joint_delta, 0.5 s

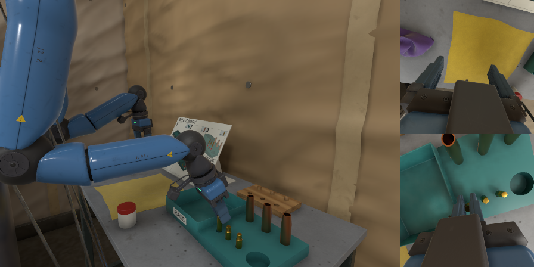R joints 13 -22 117 0 -70 -1, 382 -286 75, 41 -9 -91, -22 -98 0, 14. L joints 0 -8 127 0 -114 0, 381 216 171, 9 0 -100, 0 -100 0, 94. Torso joints 773. Base. Camera -5 -685 399, 60 78 -18, 79 -61 0

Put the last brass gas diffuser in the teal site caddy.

R498502453499545502487 B500500500
